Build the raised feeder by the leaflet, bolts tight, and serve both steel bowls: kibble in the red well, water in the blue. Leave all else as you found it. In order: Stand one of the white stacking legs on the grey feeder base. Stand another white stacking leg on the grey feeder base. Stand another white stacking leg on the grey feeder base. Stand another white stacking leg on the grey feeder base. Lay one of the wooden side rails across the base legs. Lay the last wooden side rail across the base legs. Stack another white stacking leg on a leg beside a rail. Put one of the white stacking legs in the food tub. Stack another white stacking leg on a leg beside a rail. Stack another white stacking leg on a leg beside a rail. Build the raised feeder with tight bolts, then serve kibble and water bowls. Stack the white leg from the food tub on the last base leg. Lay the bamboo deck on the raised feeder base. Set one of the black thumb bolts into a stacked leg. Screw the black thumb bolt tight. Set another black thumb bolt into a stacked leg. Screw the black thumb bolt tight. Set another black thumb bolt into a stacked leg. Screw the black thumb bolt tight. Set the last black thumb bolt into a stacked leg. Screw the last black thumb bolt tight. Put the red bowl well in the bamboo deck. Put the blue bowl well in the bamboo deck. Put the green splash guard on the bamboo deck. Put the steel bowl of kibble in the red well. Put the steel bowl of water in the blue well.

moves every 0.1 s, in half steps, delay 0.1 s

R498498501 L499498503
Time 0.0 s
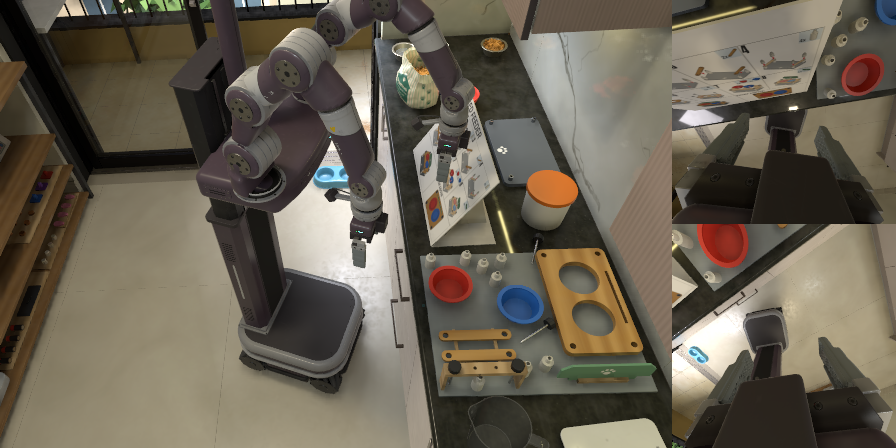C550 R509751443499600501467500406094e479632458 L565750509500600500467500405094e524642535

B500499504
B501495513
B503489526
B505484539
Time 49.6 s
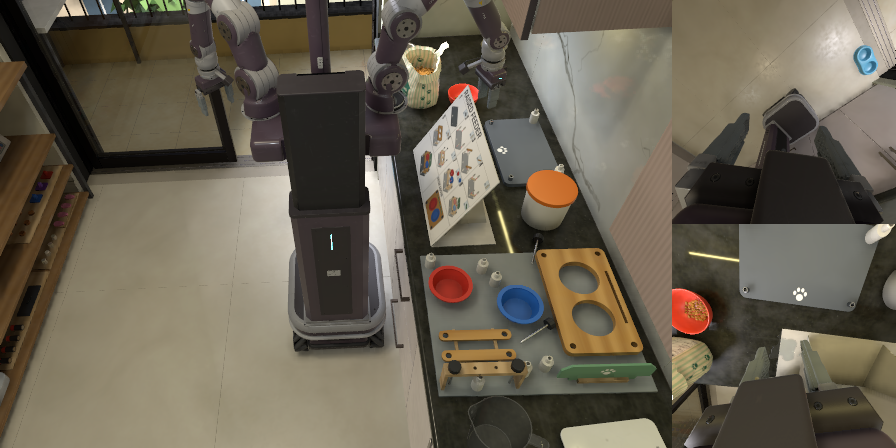C550 R610765595506600502534500406046e564653587 L388781621500600500575500566094e406658606

B457500500
B451500501
B445500501
B440500500
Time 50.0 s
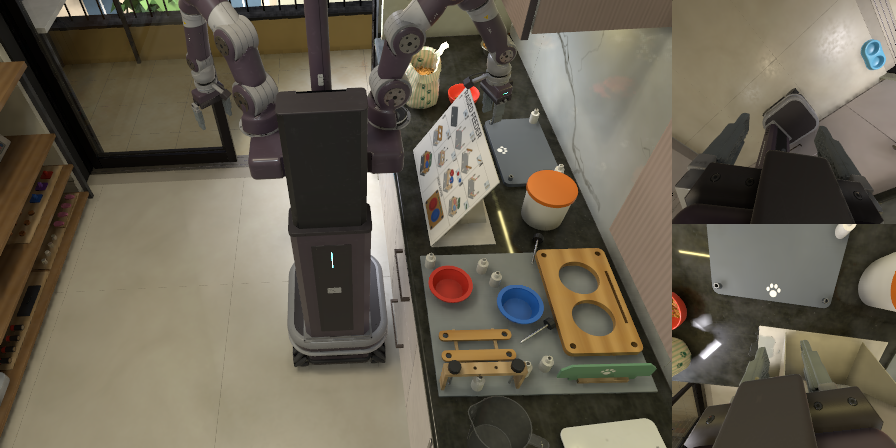C550 R611765576506600502534500406046e564653569 L389781601500600500575500567094e406658588

B436500500
B432500500
B429499501
B428499501
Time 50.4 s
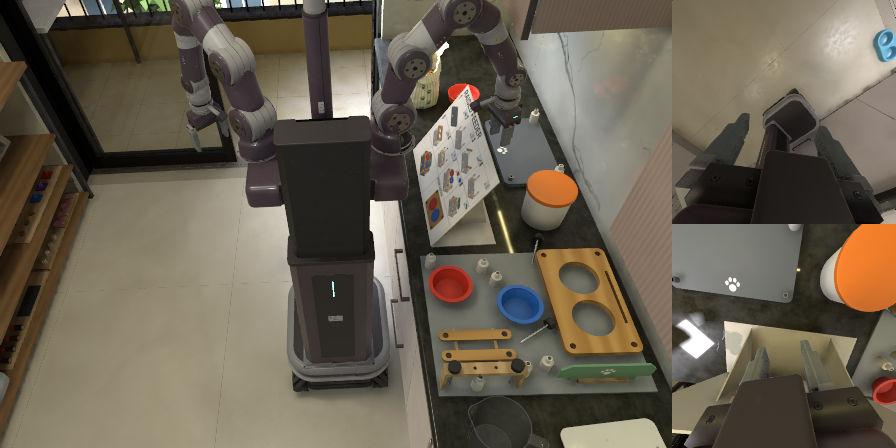C550 R612765548506600502534500406046e565653543 L390781574500600500575500567094e407658562

B427500500
B427500500
B427500500
B430500500
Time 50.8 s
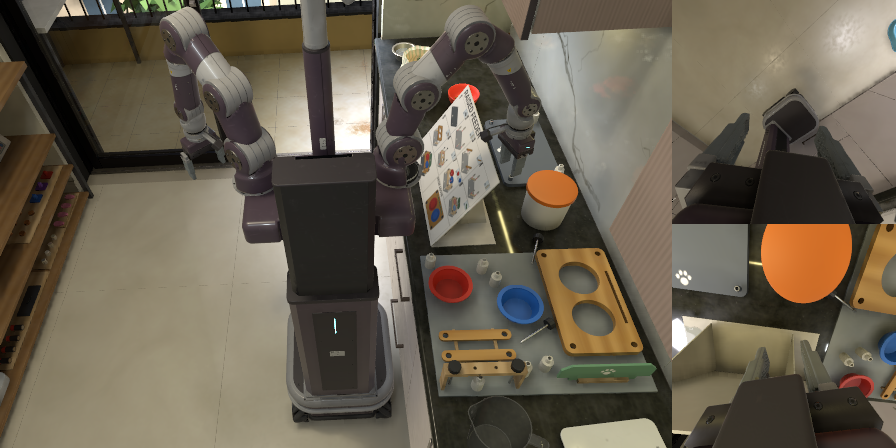C550 R613765517506600502534500406046e566653512 L391781542500600500575500567094e408658531

B433500500
B437500501
B442500501
B447500500
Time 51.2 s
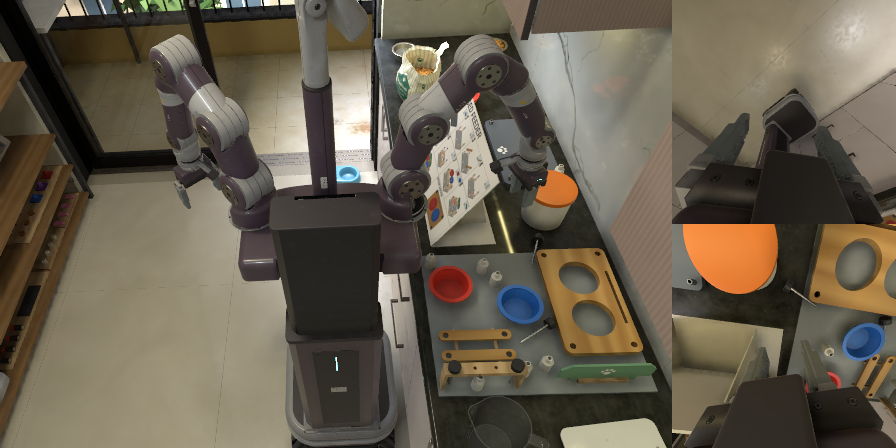C550 R614765489506600503534500406046e567653483 L392781514500600500574500567094e409658502

B453500500
B460500500
B467500500
B475500500
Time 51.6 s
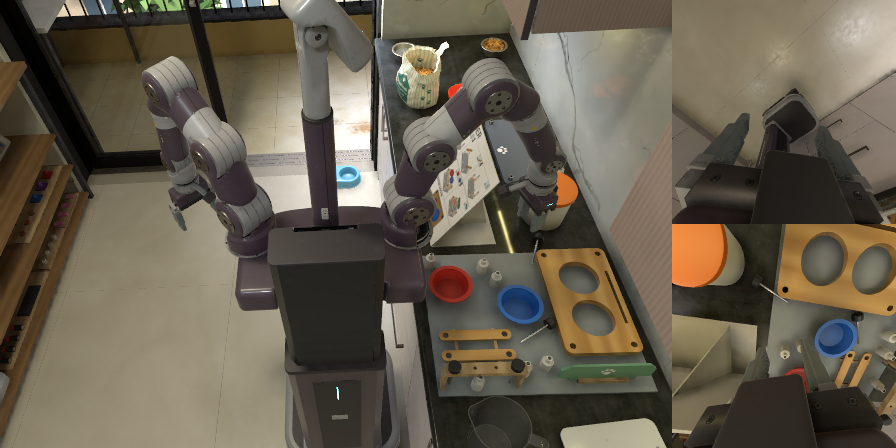C550 R614765470506600503534500406046e567653463 L392781495500600500574500567094e409658482

B483500500
B491500500
hold
hold
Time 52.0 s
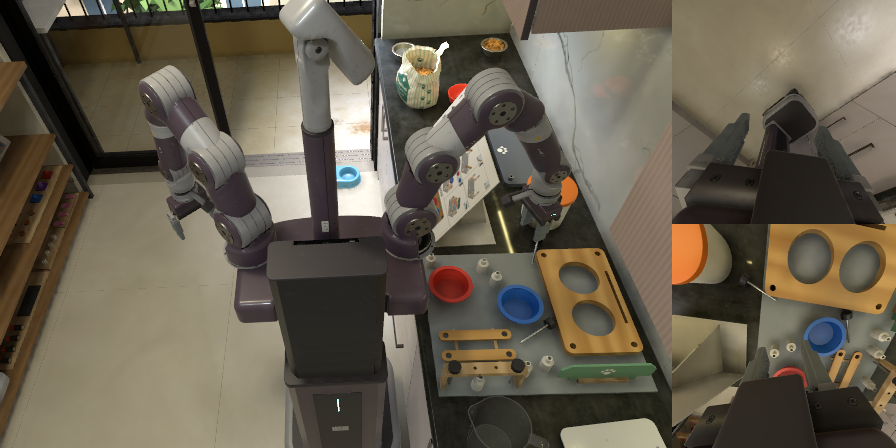C550 R614765464506600503534500406046e568653455 L392781489500600500574500567094e410658474

hold
hold
hold
R501506480500504500500
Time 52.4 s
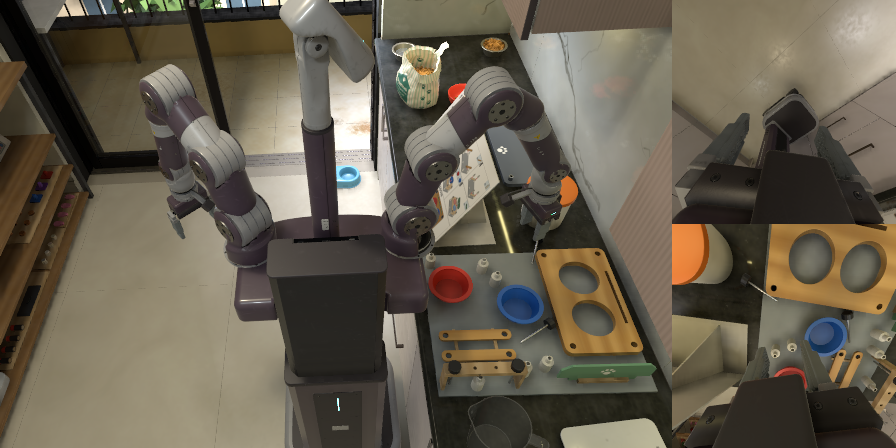C550 R614765465506600502534500406046e568653455 L392781489500600500574500567094e410658474

R501514461500510500500
R501526434499516502500
R502534412499520502500
R503538402499522502500
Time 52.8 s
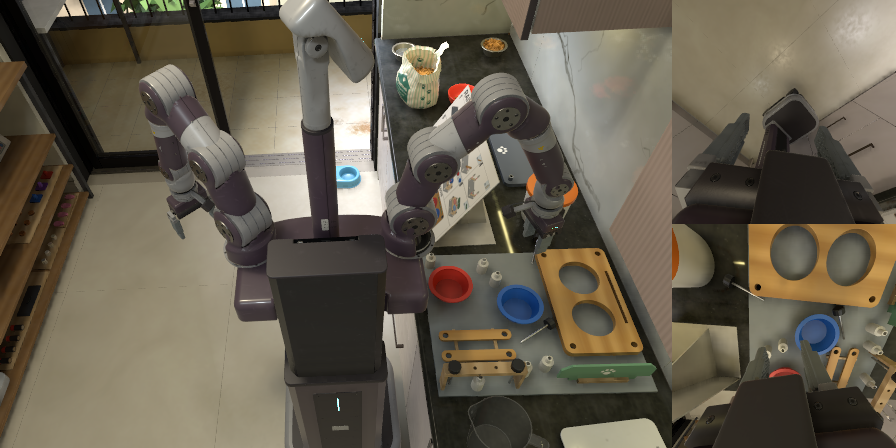C550 R615769454505600502526501404046e570654452 L392781489500600500574500567094e410658474

R502540399496524503500
R502540399496524503500
R502538399497522501500
R503538397497522501500
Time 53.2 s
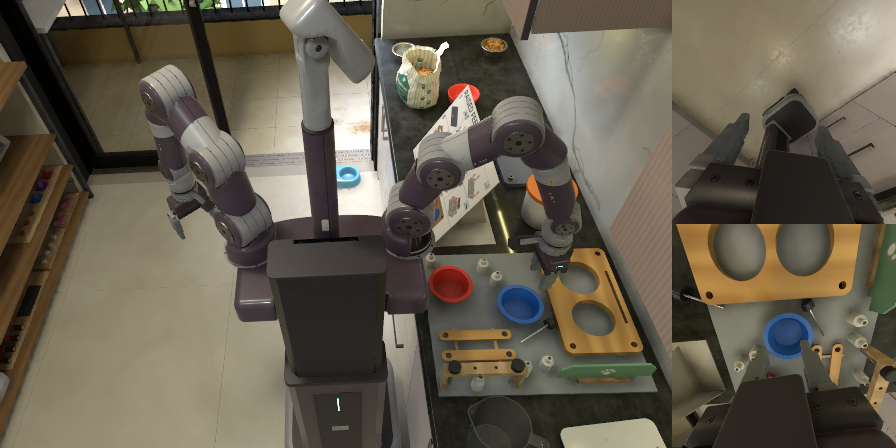C550 R616777434503600501510501400046e577660442 L392781489500600500574500567094e410658474

R503538397496520503500
R502540399498520504500
R502540399499518502500
R503538402497516501500
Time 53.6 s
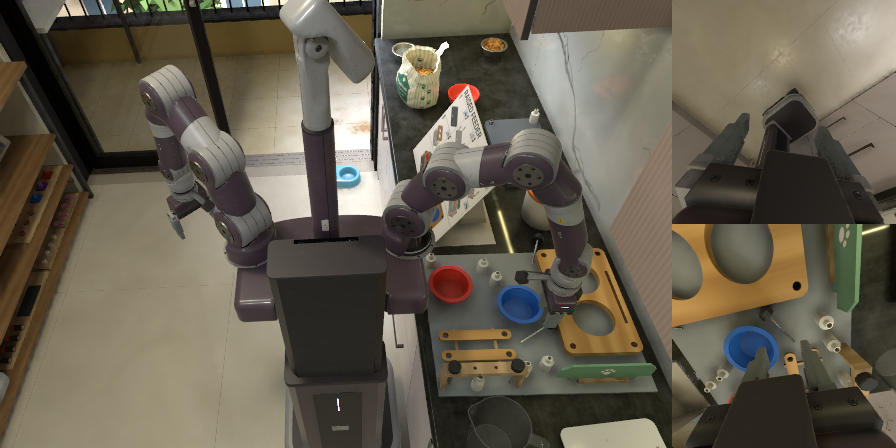C550 R616786412501600501495501400046e583667428 L392781489500600500574500567094e410658474

R503534406497514501500
R501526429497510501500
R500516453497506501500
R501506479
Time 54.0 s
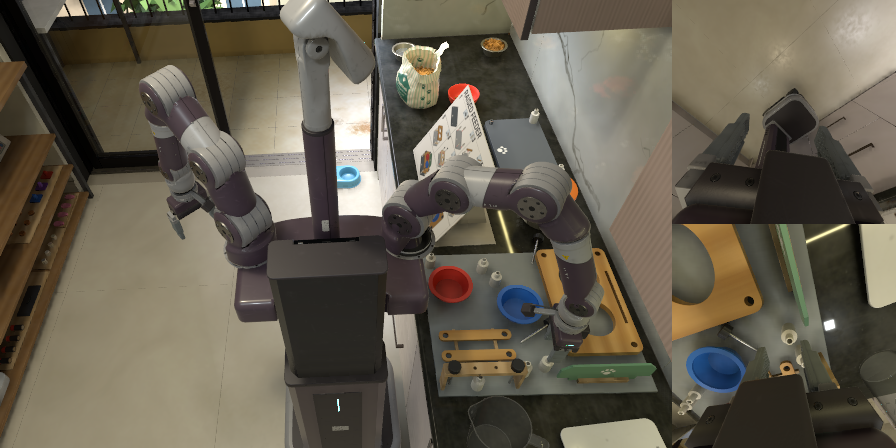C550 R617793395500600501486501401046e585676416 L392781489500600500574500567094e410658474

hold
R500498500
hold
R499502502
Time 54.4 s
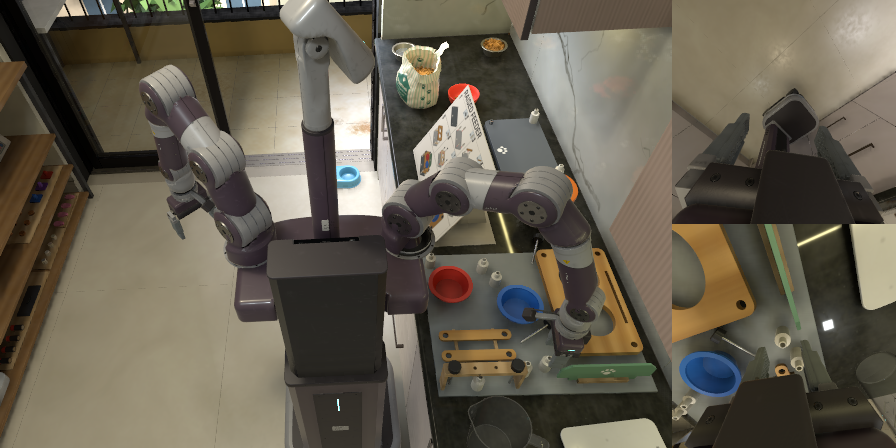C550 R617794394500600500486500401046e586677414 L392781489500600500574500567094e410658474

R498518504
R500536504
R500548504
R498552504
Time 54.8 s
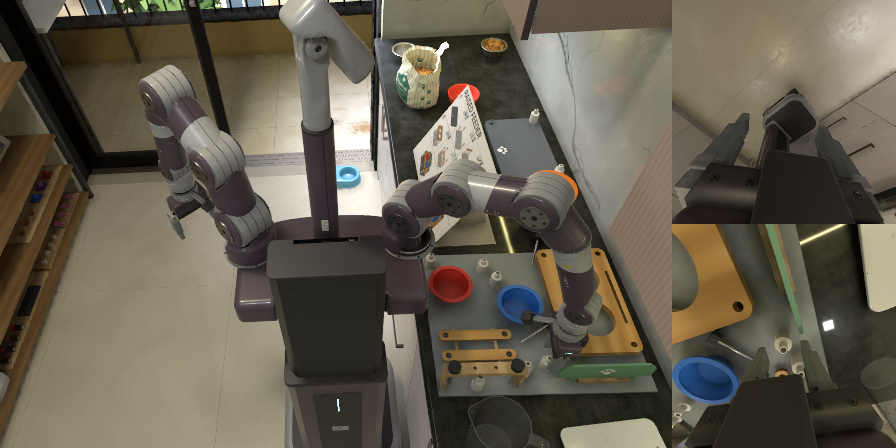C550 R617799394500600500486500401046e587680413 L392781489500600500574500567094e410658474

R498548504
R499538502
R499520502
hold
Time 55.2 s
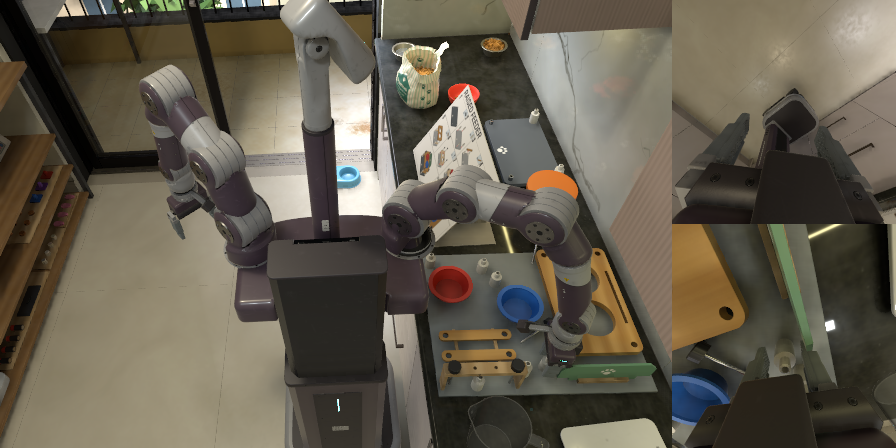C550 R617808394499600500486500401046e591688411 L392781489500600500574500567094e410658474

hold
R497498501498500499460
R499498502498500499460
R499498502500500500460
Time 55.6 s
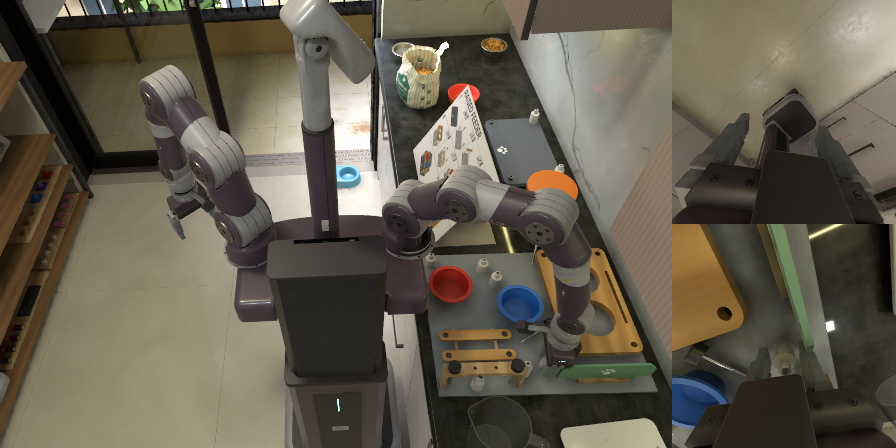C550 R617809394500600500486500401028e591689411 L392781489500600500574500567094e410658474

hold
hold
hold
hold
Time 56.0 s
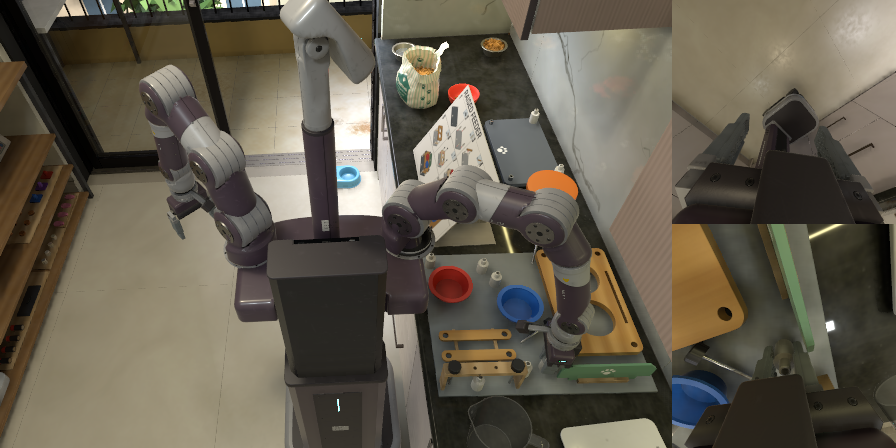C550 R617809394500600500486500401027e591688411 L392781489500600500574500567094e410658474

hold
hold
hold
R499476502
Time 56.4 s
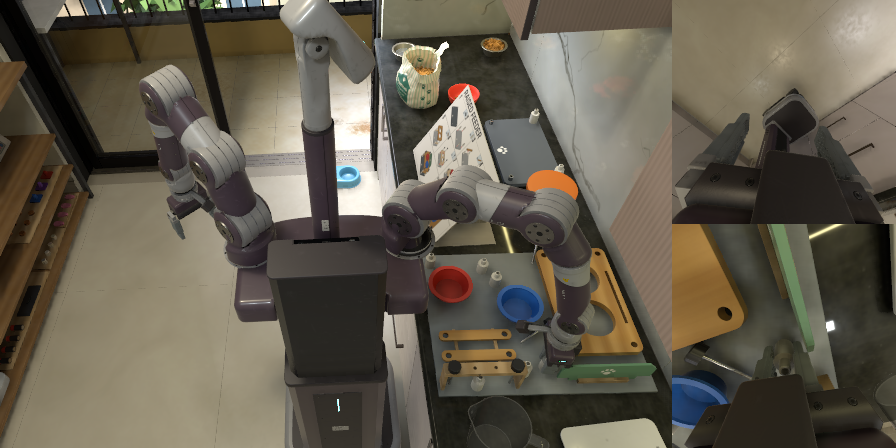C550 R617809394500600500486500401027e591688411 L392781489500600500574500567094e410658474

R498452504
R498428504
R501420512
R514436540500502500500
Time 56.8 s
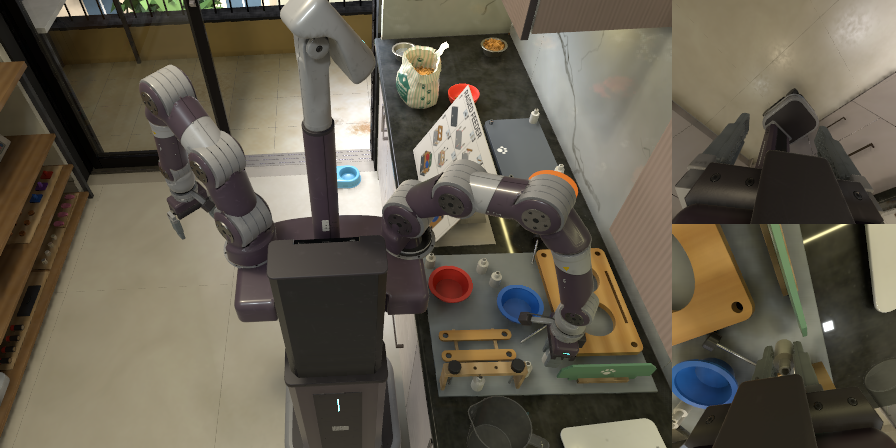C550 R617798395500600500486500401027e588682413 L392781489500600500574500567094e410658474

R528464571500504500500
R536488592502506501500
R539500603
R539504608502504501500
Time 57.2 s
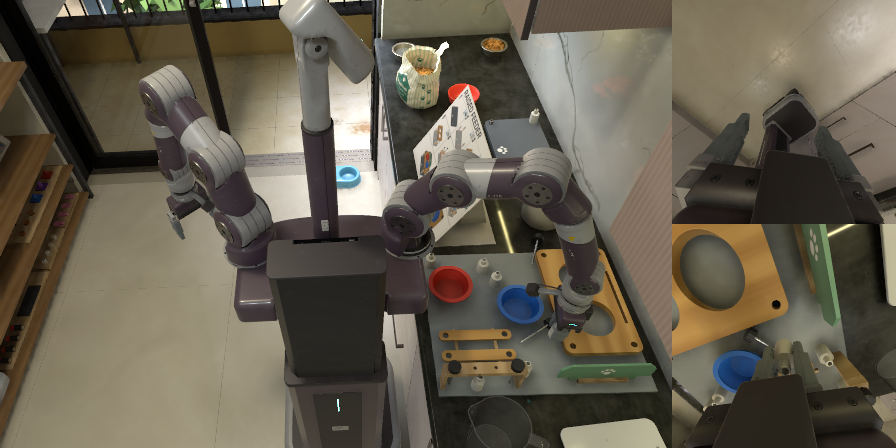C550 R623791410500600499483499402027e588675423 L392781489500600500574500567094e410658474

R539504608501504498500
R538504607501506498500
R538504605503506499500
R539504603503506499500
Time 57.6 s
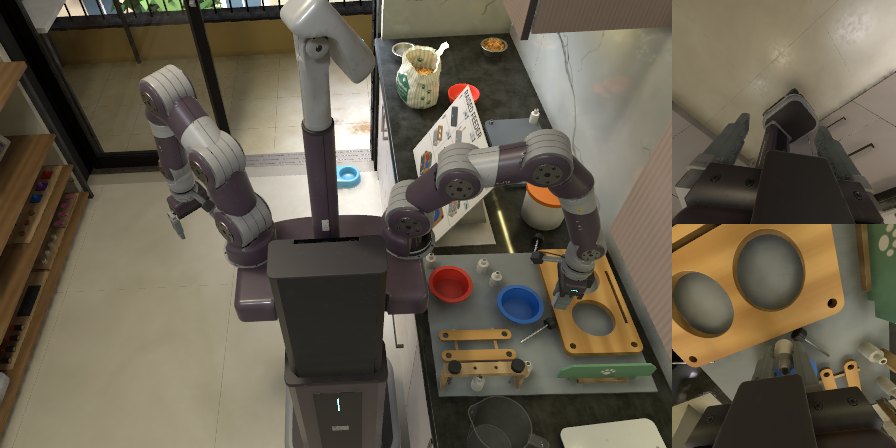C550 R630792432500600498479498402027e593676437 L392781489500600500574500567094e410658474

R537504600503506499500
R529504578
R520502552503504499500
R508500526
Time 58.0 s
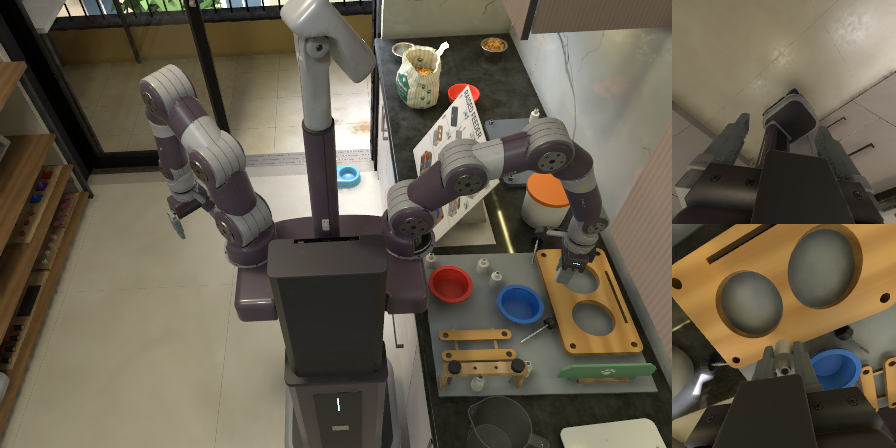C550 R637794450499600499476499403027e597679449 L393781489500600500574500567094e410658474

hold
hold
hold
R500498500 B501500500
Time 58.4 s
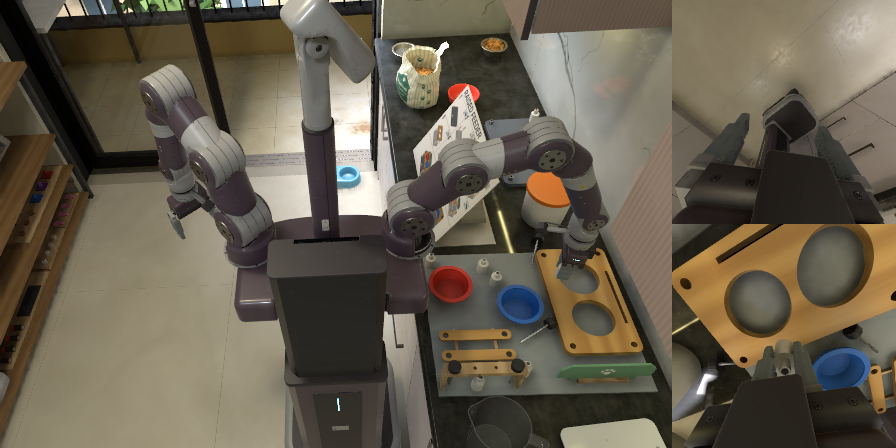C550 R638794452500600500475500403027e597679450 L392781489500600500574500567094e410658474

B509500500
B524500500
B539500500
B548500500
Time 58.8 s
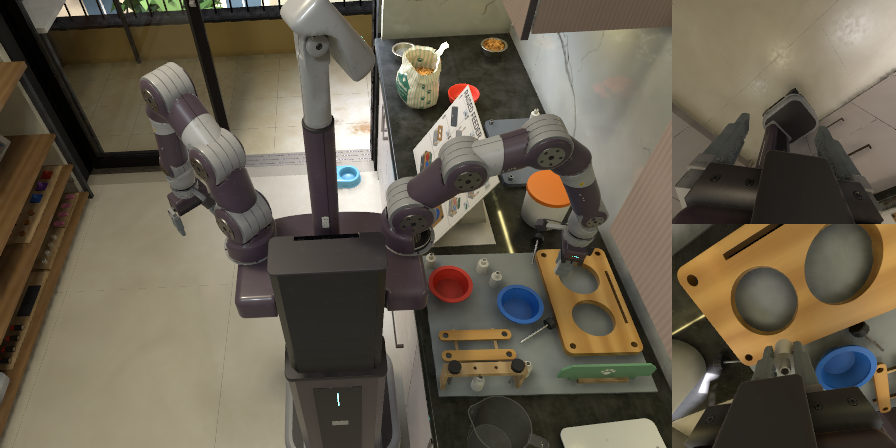C550 R638793457500600501475501403027e597679455 L392780494500600501574500567094e409658478

B549500499
B541500499
R498498490500500500500 B526500500
hold
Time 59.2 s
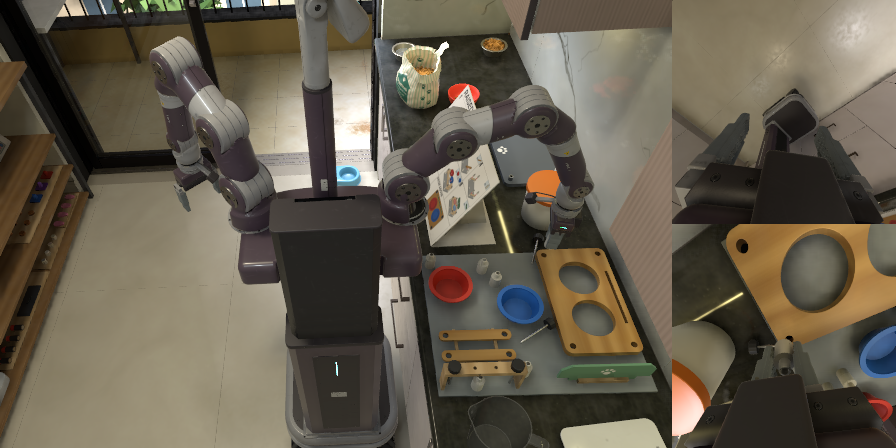C550 R637794478500600499475499403027e597679474 L392781516500600499575501567094e409658497

hold
hold
hold
hold
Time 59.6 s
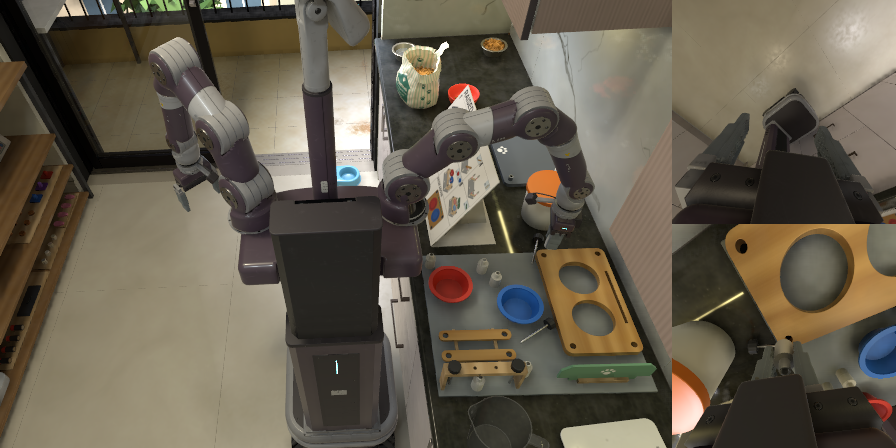C550 R637794476500600500475500403027e597679476 L392781514500600501574500567094e409657499

hold
R499498502
hold
hold
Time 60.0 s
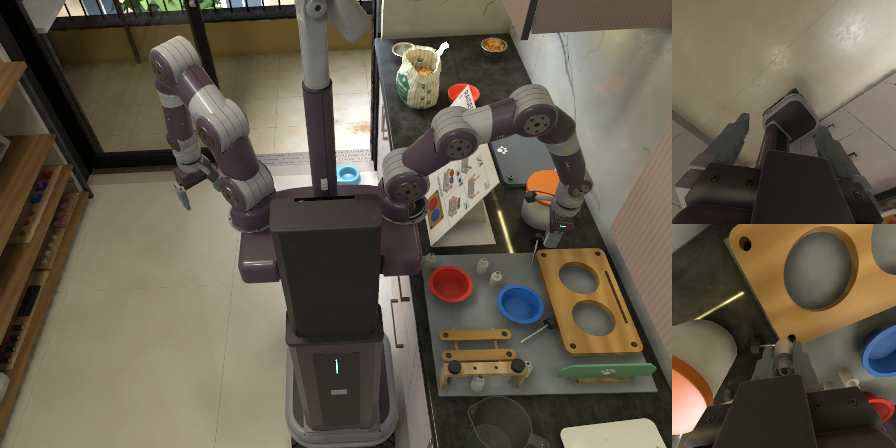C550 R637794478500600499475499403027e597679477 L392781516500600500574500567094e409658500

hold
R498490499500508500500
R496478498500516500500
R495466497500526500500
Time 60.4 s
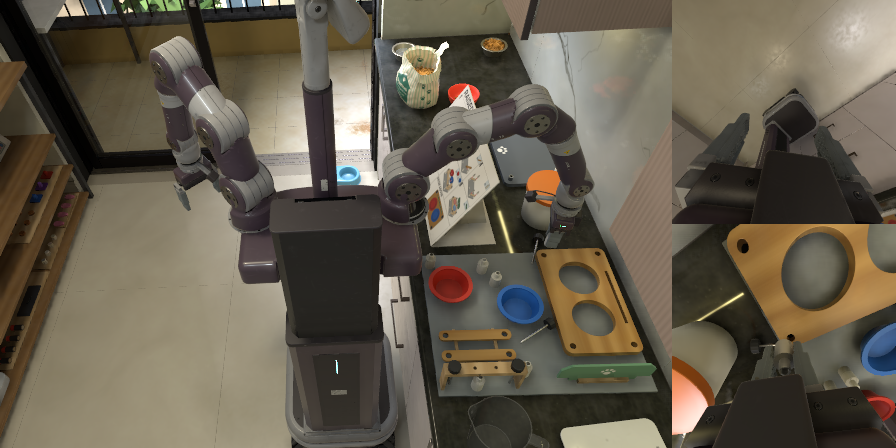C550 R637792477499600499471499404027e596679476 L392781515500600500574500567094e409658500

R491456500500532500500
R488446516500534500500
R483438536502536501500
R478434556501532503500
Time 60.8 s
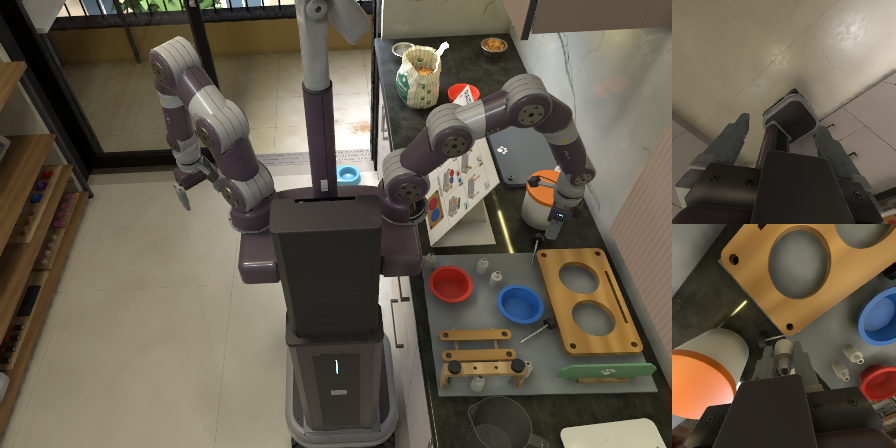C550 R635783479500600499450499413027e592673477 L392781515499600500574500567094e409658500

R474436574501528503500
R468452586502526501500
R461474595502524501500
R458500597502520501500
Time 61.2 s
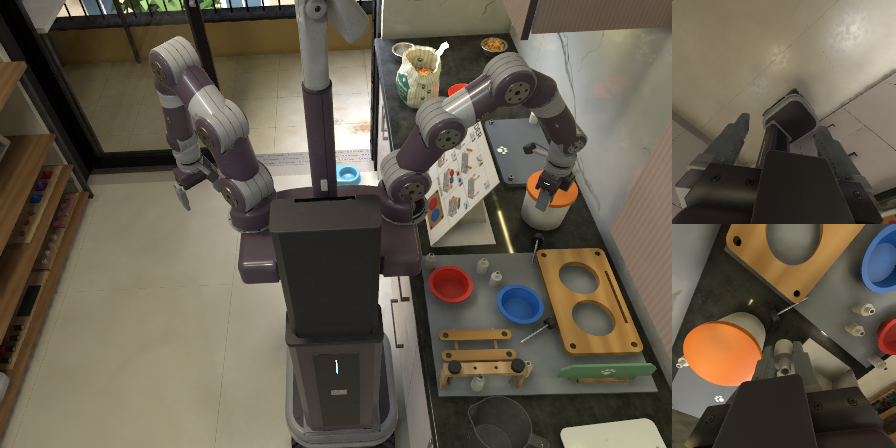C550 R629771495500600499433499426027e583664484 L392781515499600500574500567094e409658500

R459520596502518501500
R465532596502518501500
R474536596502514501500
R491540598502494501500
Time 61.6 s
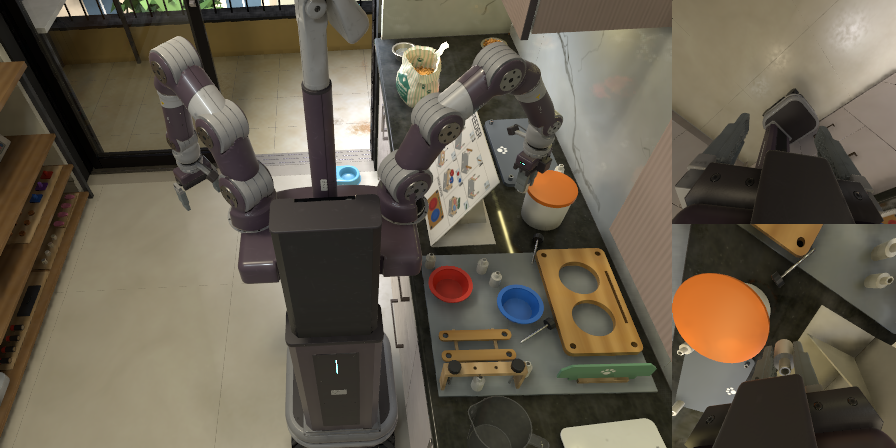C550 R621776515499600499423498436027e580665495 L392781515500600500575500567094e409658500

R509540597504474502500
R523538595504466500500
R533538593503466499500
R536538592503466499500
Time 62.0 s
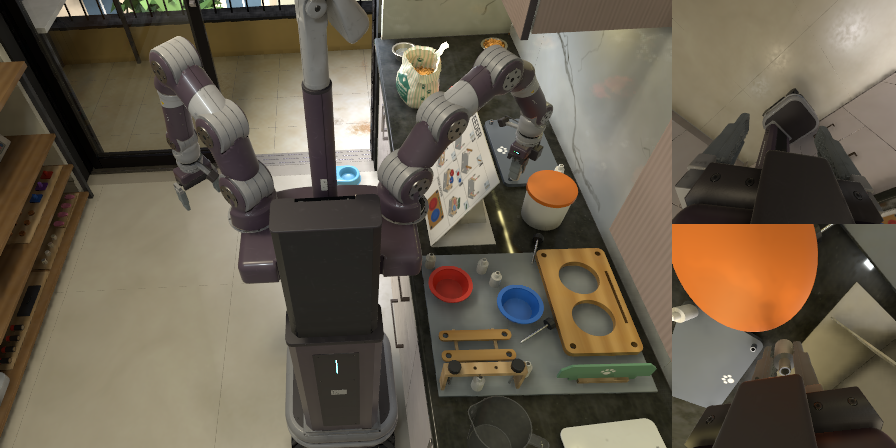C550 R624784535498600499435498424027e584674507 L392781515500600500575500567094e409658500

R534534587503470499500
R527526568503476499500
R518518546501484498500
R508508524
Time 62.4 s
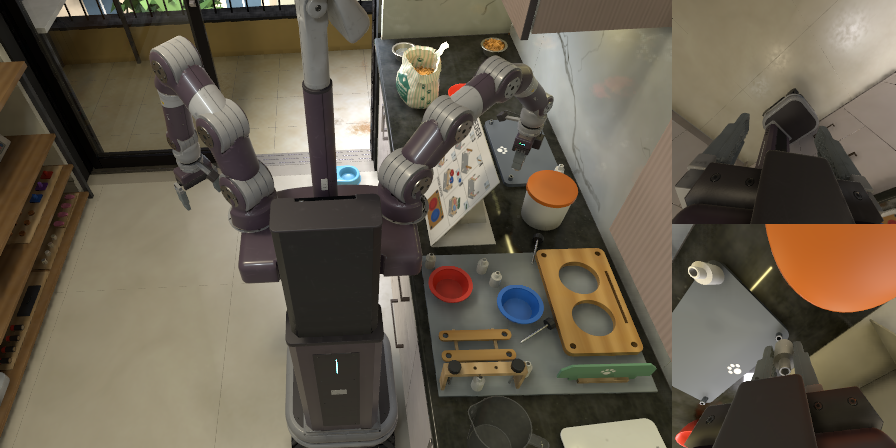C550 R630791552498600499451498413027e589688518 L392781516500600500575500567094e409658500

R501502507
R499498497503498499500
R499498497
hold
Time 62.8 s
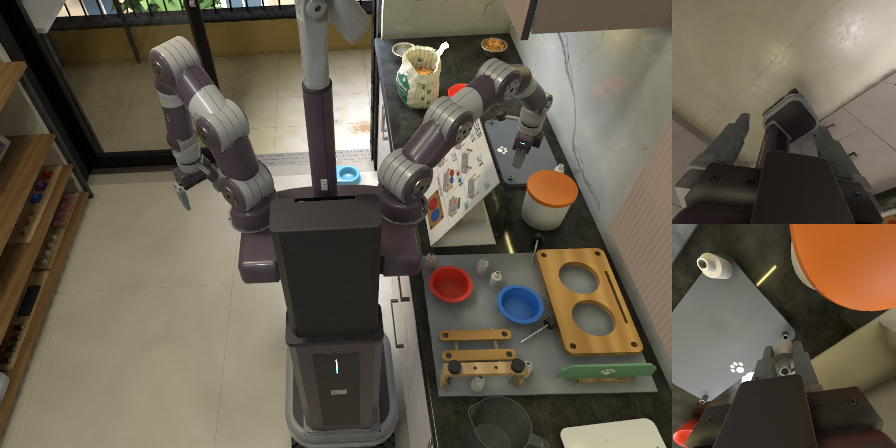C550 R631792553499600500453499412027e589691519 L392781515500600500574500567094e409658500

R498502499
R494516499
R489530499501500498500
R490538497
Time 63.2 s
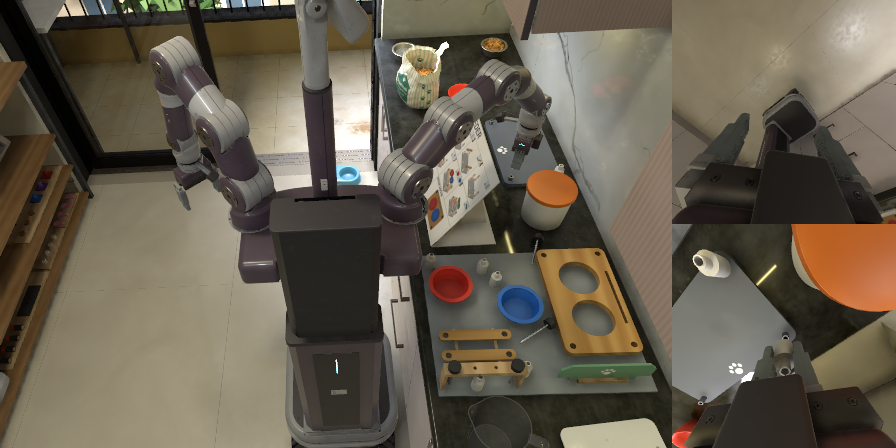C550 R630794554499600500453499412027e589691520 L392781515500600500574500567094e409658500

R492540498499500497500
R496532498
R498524499501500498500
R499520497
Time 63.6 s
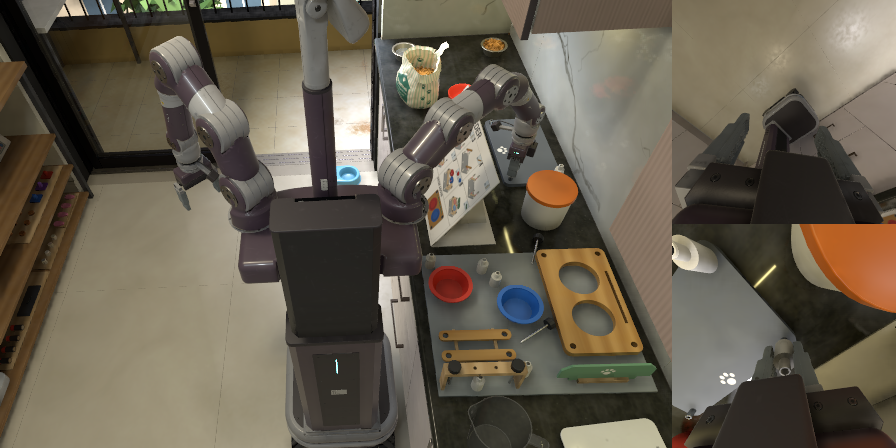C550 R629802554500600499453499412027e590696521 L392781516500600500575500567094e409658500

R499518497
R499518497
R498516499
R498508499
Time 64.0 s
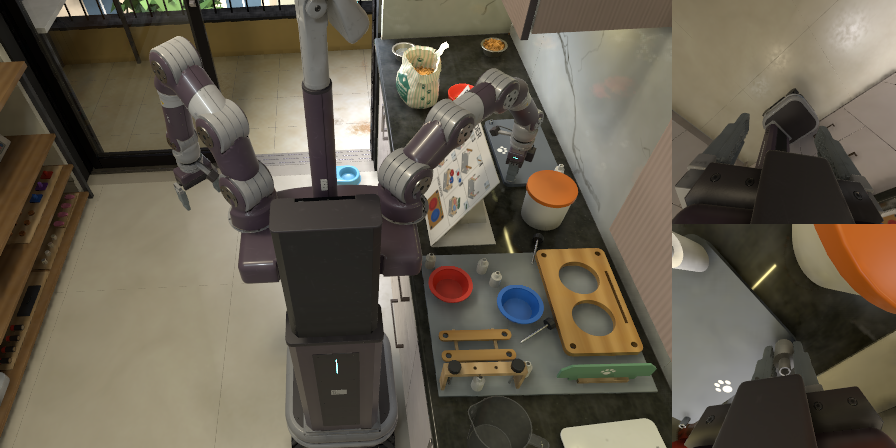C550 R629807554500600500453500412027e591699522 L392781515500600500574500567094e409658500

hold
hold
R498500499500500500519
R500494500
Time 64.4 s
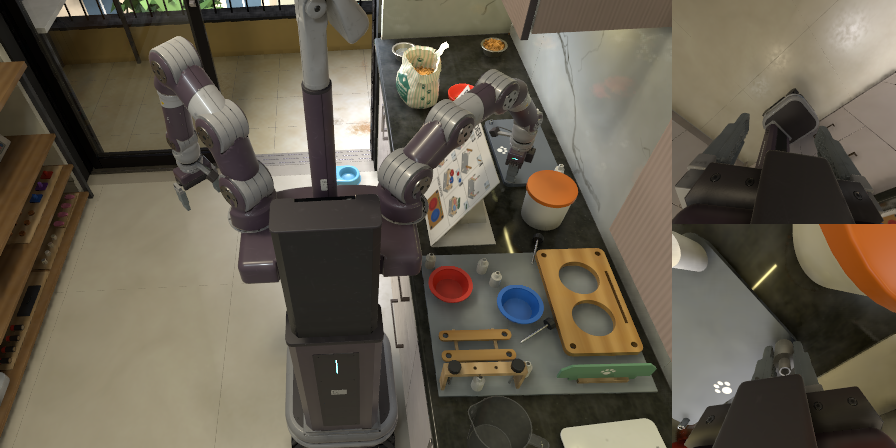C550 R629807554500600500453500412027e591700522 L392781515500600500574500567094e409658500

R498476499
R499450497
R495428491
R491418478
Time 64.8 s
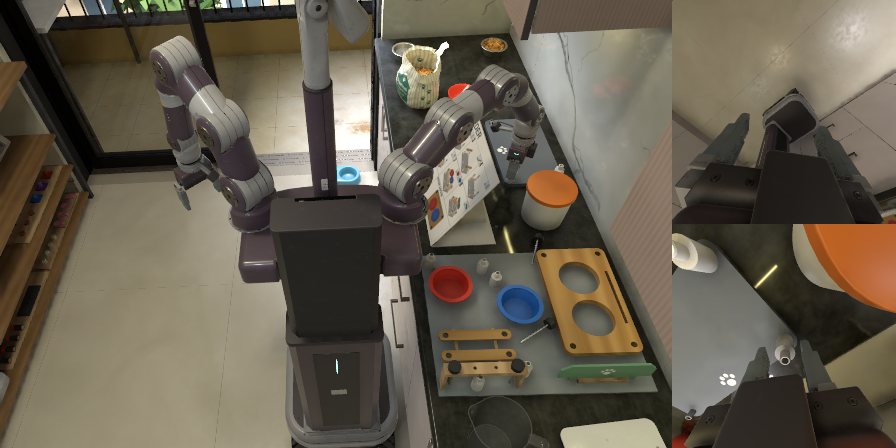C550 R629800554500600500453500412046e590696521 L392781516500600500574500567094e409658500

R485424448499504502500
R477438418499508502500
R472448400499510502500
R469452394499510502500
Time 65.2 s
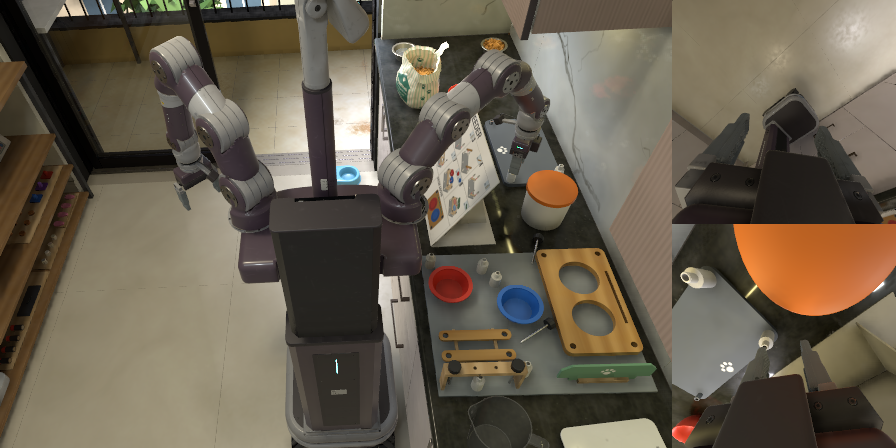C550 R626786542500600500450500414046e586681514 L392781516500600500574500567094e409658500

R470450395499510502500
R471446398499512502500
R475438404497510501500
R477432409497508501500
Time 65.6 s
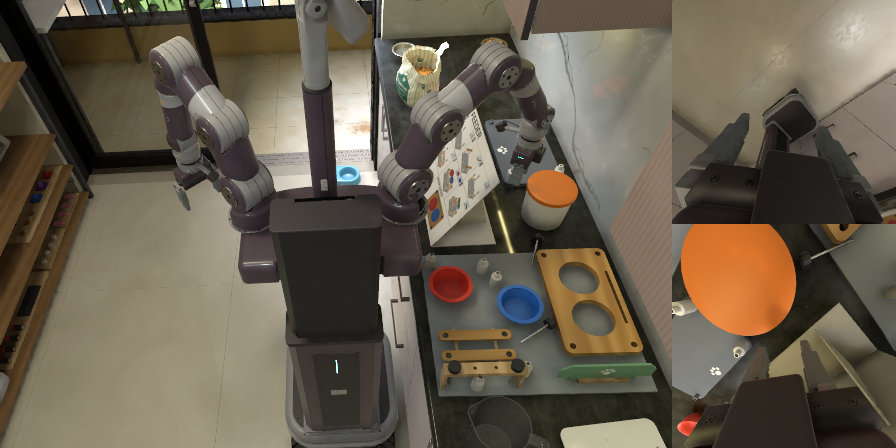C550 R620775521500600501443501418046e580667500 L392781515500600500574500567094e409658500

R479428410497506501500
R480430408497506501500
R478444403497506501500
R474462397498506504500
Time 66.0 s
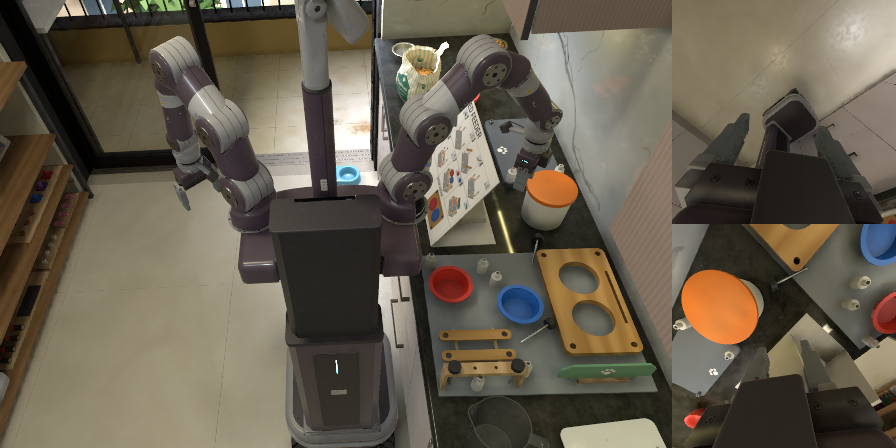C550 R617761502501600501440501420046e570656487 L392781515500600500574500567094e409658500

R470492395
R466522400
R457554419497494501500
R447578444497486501500
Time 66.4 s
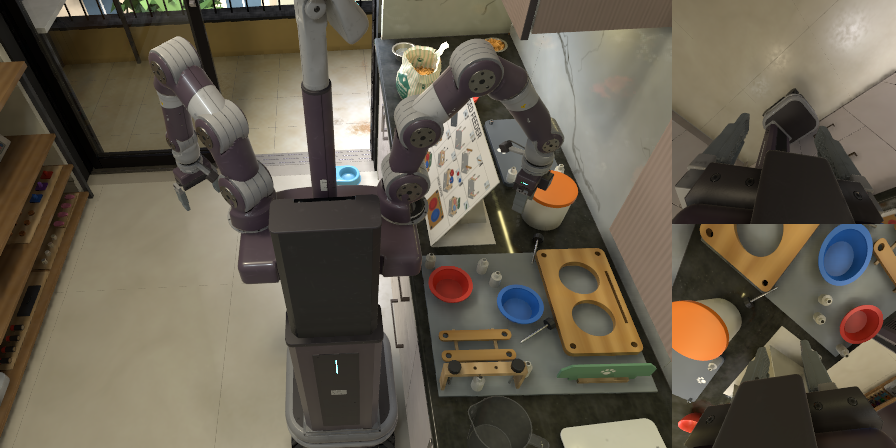C550 R610761481500600501438501421046e564652478 L391781515500600500575500567094e409658500

R444590460497484501500
R443592466498484499500
R444592469498486499500e552540480
R445588471498488499500e555548478
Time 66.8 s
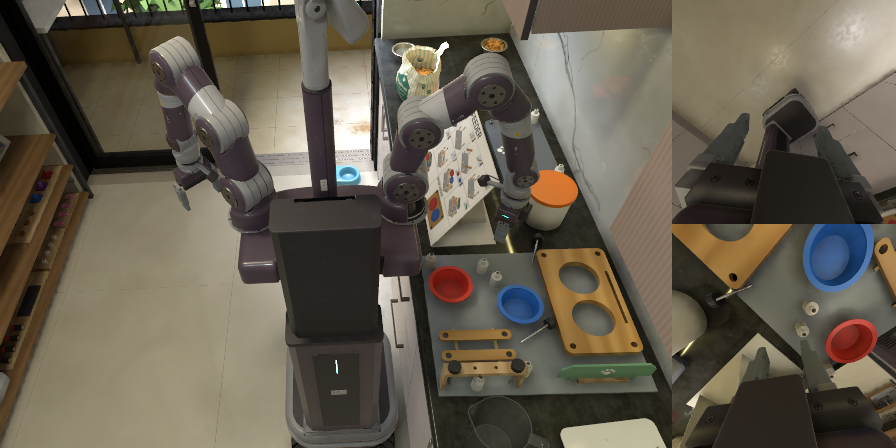C550 R599780472500600501448501415046e570658473 L392781515500600500575500567094e409658500

R456570477498490499500
R468548483
R484524492
hold
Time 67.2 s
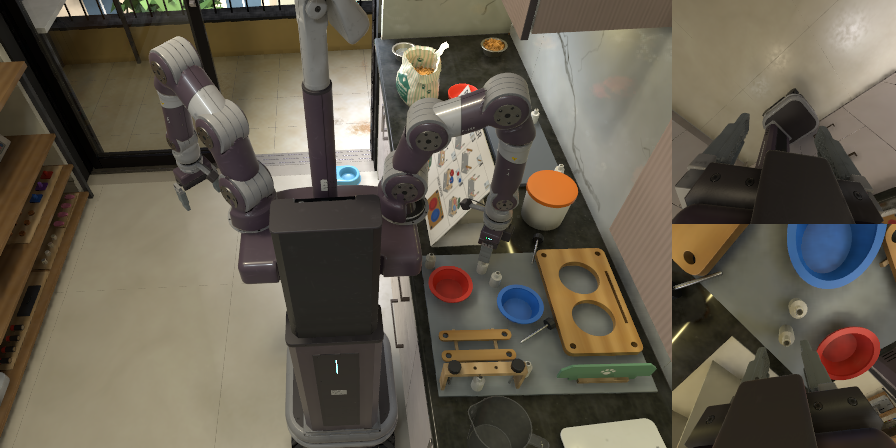C550 R591793468500600500452500412046e579666469 L392781515500600500574500567094e409658500

R498500499
hold
R500502500
R500516500
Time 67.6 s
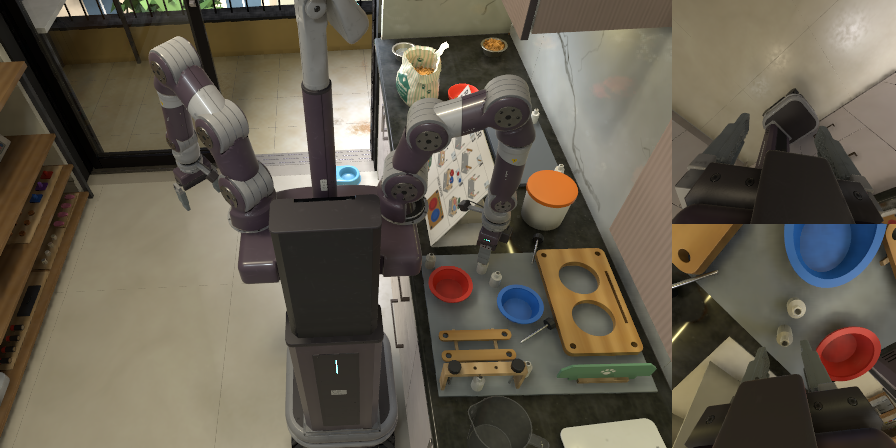C550 R591794468500600500452500412046e580667469 L392781515500600500574500567094e409658500

R498534499
R499548497e528546493 Le499500502
R501554498
R498548499500498500500
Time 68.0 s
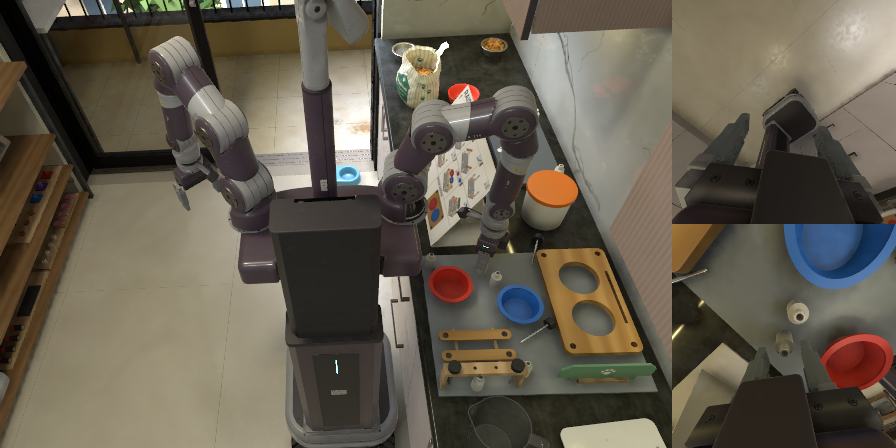C550 R591802467500600500452500412046e584673468 L392781515500600500574500567094e409658500

R498536499
R500520500
hold
hold
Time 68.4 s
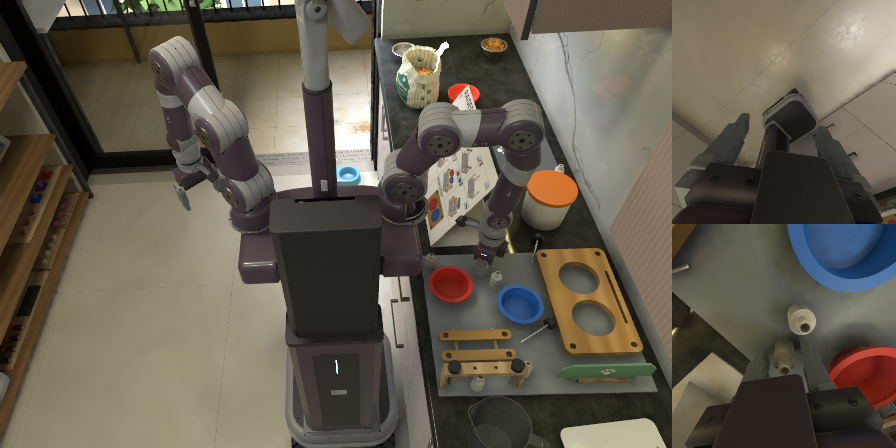C550 R591809467500600500453500412046e589681467 L392781515500600500574500567094e409658500

R498498499500500500460
R498498499500500500460
R500498500500500500462
hold
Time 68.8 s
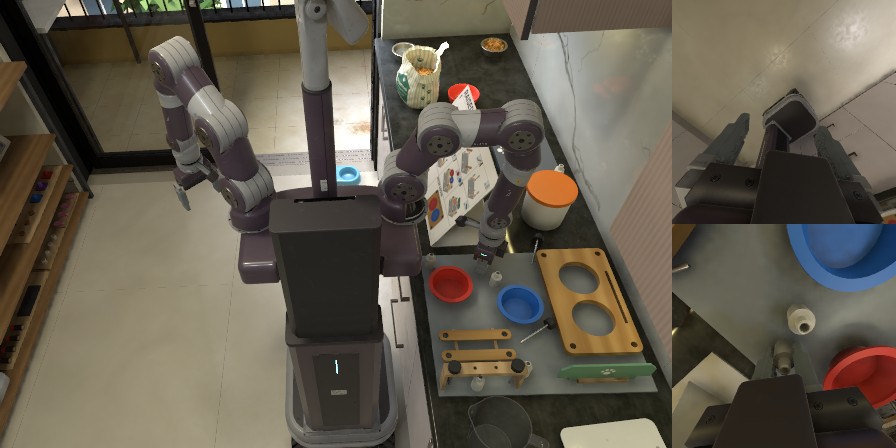C550 R591808467500600500453500412027e589681467 L392781515500600500574500567094e409658500

hold
hold
R498500499
hold
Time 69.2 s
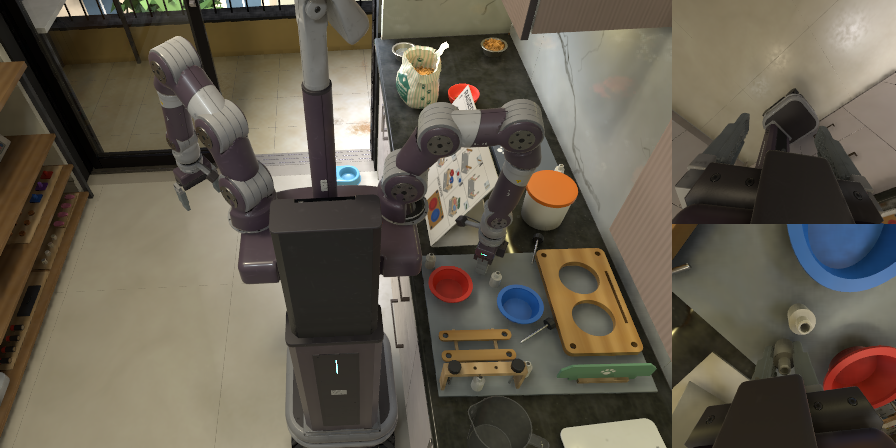C550 R591808467500600500453500412027e589681467 L392781515500600500574500567094e409658500

hold
hold
hold
R500476500
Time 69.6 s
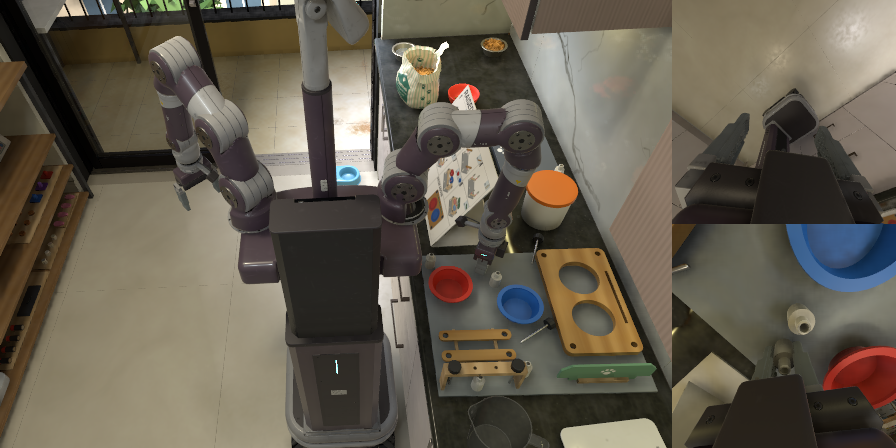C550 R591809467500600500453500412027e589681467 L392781515500600500574500567094e409658500

R500450500
R508428497
R519416493500496500500
R540410486502490501500
